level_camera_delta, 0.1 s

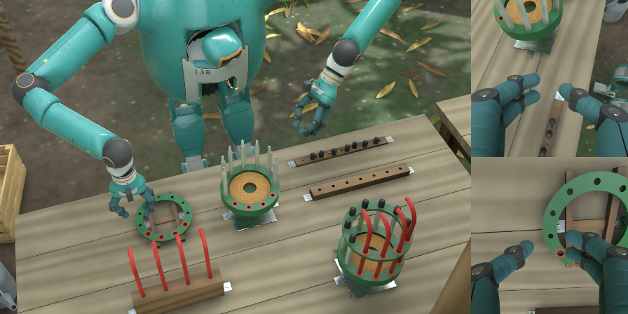R -313 1195 846, 1 100 -1, 96 0 28, 37, tips 0 -28 146, 12 27 147, -12 27 147. L 143 1106 1054, -50 77 -40, -50 12 86, 22, tips 0 20 145, 12 -19 147, -12 -19 147. Base. Camera 1273, -3 76 65, 100 4 0

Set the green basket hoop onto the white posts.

R500500500500500500501t500500500i500500500m500500500 L509508505509504484500t500500500i500500500m500500500
